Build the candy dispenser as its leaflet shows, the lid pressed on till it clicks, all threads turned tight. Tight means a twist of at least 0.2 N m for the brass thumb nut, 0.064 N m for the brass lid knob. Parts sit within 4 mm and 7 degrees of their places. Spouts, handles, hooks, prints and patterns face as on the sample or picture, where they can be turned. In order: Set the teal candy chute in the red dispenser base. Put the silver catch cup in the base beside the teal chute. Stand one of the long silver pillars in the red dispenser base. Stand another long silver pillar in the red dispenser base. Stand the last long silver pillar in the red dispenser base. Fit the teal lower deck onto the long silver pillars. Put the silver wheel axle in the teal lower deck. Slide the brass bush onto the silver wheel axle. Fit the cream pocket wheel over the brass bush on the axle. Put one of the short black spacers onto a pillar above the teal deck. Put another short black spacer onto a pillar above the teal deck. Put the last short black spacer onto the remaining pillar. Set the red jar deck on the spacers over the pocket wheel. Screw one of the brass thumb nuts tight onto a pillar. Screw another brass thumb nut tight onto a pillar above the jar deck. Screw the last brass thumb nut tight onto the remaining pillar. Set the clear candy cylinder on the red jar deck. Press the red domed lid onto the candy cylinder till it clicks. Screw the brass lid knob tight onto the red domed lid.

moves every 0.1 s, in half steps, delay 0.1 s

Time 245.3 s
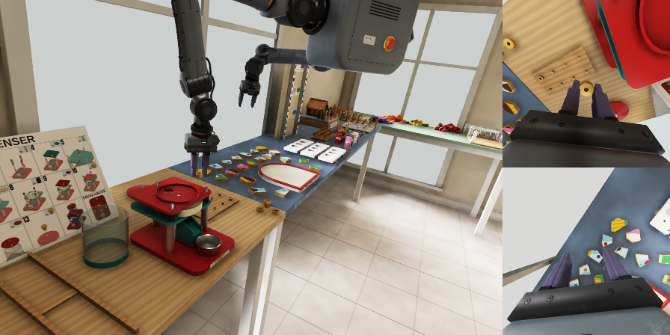C520 R501569666490593536597500526057e583499631 L467599489500600500409500458026e453457468

L443452432500460500500e520438493
L445452431500460500500
L445454431500458500500
L445458431500458500500
L447470437500462500500
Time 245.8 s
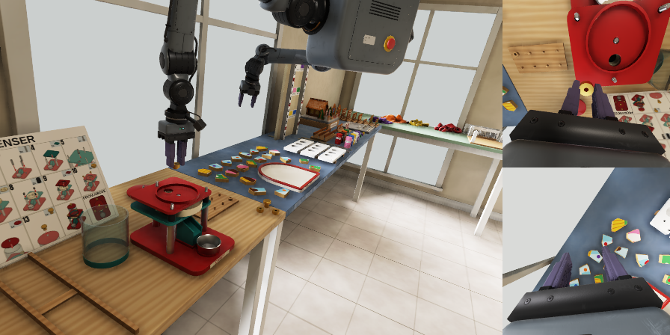C520 R501569666490593536597500526057e583499631 L452586470500600500432500427026e459440466

L463508455500474500500
L481544475500484500500
L494548492
L498530497
L499514498
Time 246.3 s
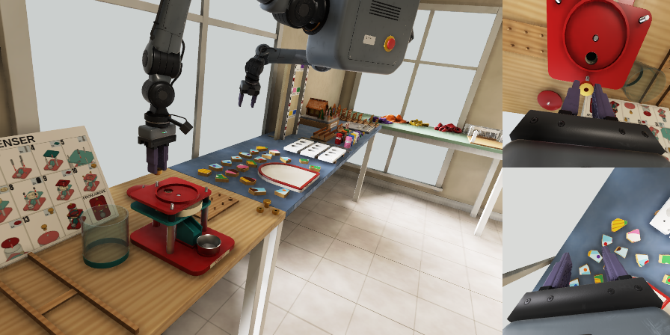C520 R501569666490593536597500526057e583499631 L443589460501600501450501413026e458445465

hold
hold
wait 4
L500502500
L500504500
L502508499500500497500
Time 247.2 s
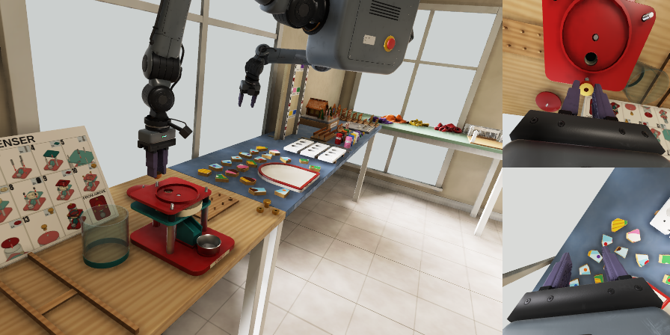C520 R501569666490593536597500526057e582499631 L443591459500600501450501413026e457447465

L503508498
L502508499
L502508499
L500510500
L499508498
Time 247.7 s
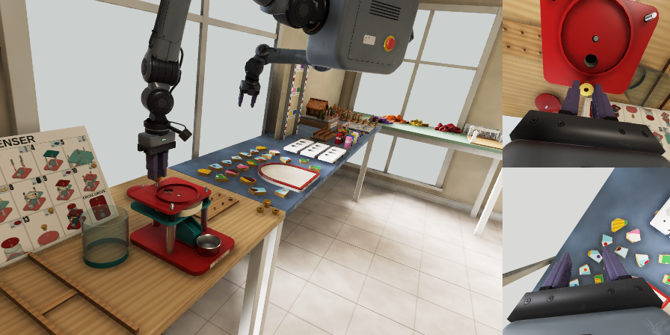C520 R501569666490593536597500526057e582499631 L443593459502600501450502413026e457449465

L500508500
L501508502
L501510502
L500508500
L500506500
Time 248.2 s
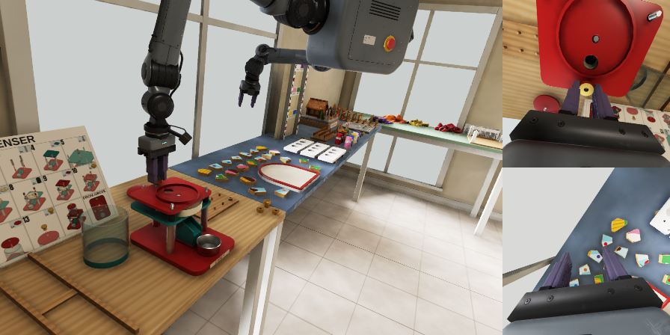C520 R501569666490593536597500526057e582499631 L443596459501600501450501413026e456451465

L500500500
hold
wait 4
L500500500500526500500
L500500500500556500500
L500500500500582500500
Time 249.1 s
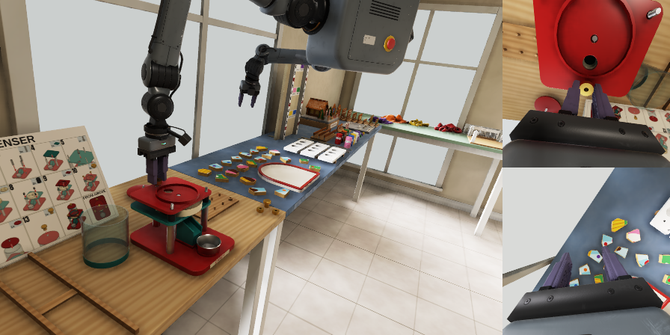C520 R501569666490593536597500526057e582499631 L443596459501600501443501418026e456451466

L499500498500598500500
L499500498499606498500
L499500498499606498500
L499500498500606500500
L497500500500606500500
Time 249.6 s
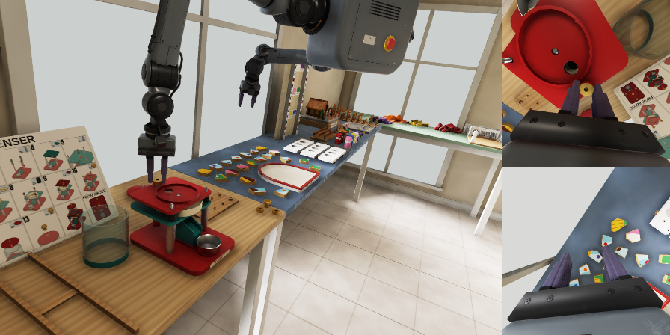C520 R501569666490593536597500526057e583499631 L443596459502600499400501493026e454451468

L497500500500606500500
L496500498500608500500
L496500498499608498500
L496500498499606498500
L496500498500606500500
